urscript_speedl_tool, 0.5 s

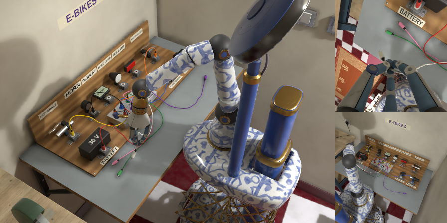R -143 1217 1004, -14 97 -22, 52 26 81, 0, tips 0 -4 148, 2 6 148, -8 3 148. Base. Camera 1387, -1 72 69, 100 1 0

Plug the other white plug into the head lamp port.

speedl(in_tool([-0.019, 0.004, 0.106, 0.04, 0.06, 0.23]), a=5)
rq_move(241)
set_thumb([0.000, 0.000, 0.000])
set_index([0.000, 0.000, 0.000])
set_middle([0.000, 0.000, 0.000])
set_base([0.000, 0.000, 0.000])
